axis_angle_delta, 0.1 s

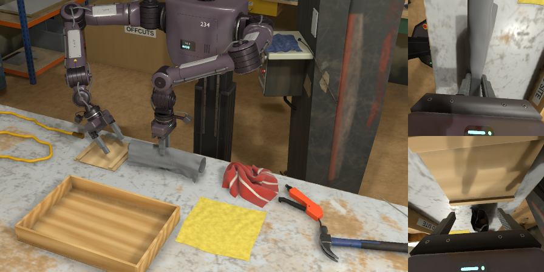R 441 -209 69, 0 59 -81, -100 0 0, 98. L 431 -1 93, 0 0 -100, 100 0 0, 23. Base. Camera 1834 668 1114, -80 -29 -53, -37 93 3

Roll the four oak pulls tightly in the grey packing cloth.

right position: -0.6 0.2 -1.2; rotation: 1.00 0.02 0.00 8.3; gripper: 10.0
left position: 0.0 0.0 0.1; gripper: 2.1
base: 0.0 0.0 0.0
